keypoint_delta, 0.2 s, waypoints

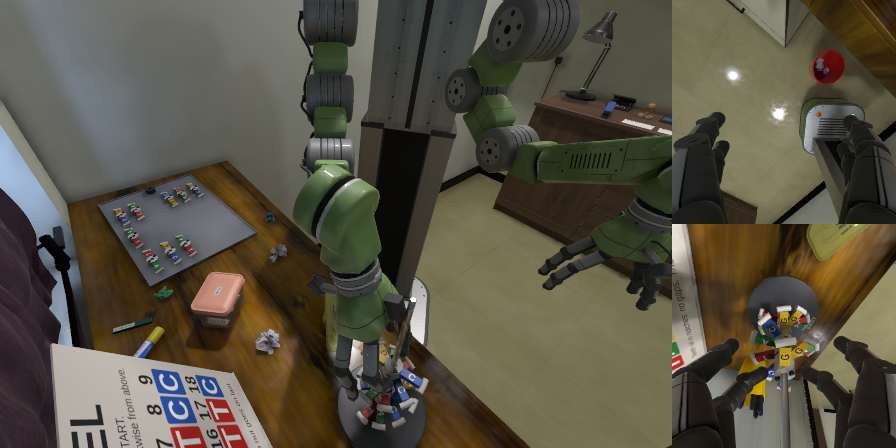R 81 429 222, 30 94 -18, 54 0 84, 106, tips 19 -58 147, 18 64 147, -18 27 145, -18 -27 145. L 480 423 365, 0 100 0, -96 0 27, 126, tips 18 74 147, 18 -74 147, -18 -74 147, -18 74 147. Base. Camera 579, 2 63 78, 100 -3 0

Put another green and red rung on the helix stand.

R499500500499500497503500505t500500500i500500500m500499502r500501501 L500500500500500500500500500 B500500500
